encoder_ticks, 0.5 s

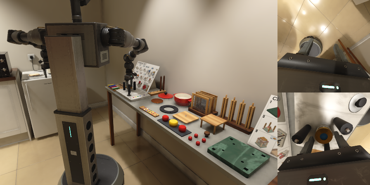R joints 80 16 -116 72 -60 -1 -108, 561 -184 76, 0 0 -100, -97 24 0, 68. L joints 98 85 -118 110 -71 -6 7, 342 560 192, 0 0 -100, 96 -28 0, 68. Torso joints 875. Base. Camera -1002 -681 587, 91 23 -33, 25 -97 0
2955,2232,726,2870,1369,2039,817,68,3166,3013,708,3297,1238,1982,2133,68,875,0,0,2048

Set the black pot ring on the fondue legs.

3048,2304,765,3021,1292,2049,877,68,3167,3013,709,3300,1236,1981,2135,68,875,0,0,2048
